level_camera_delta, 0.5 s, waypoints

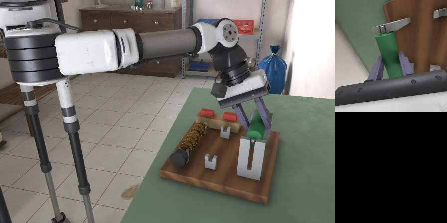R 203 335 603, 42 89 -18, -81 46 35, 35. Camera 453, -1 44 90, 100 2 0

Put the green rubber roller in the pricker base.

R500561501500500500490
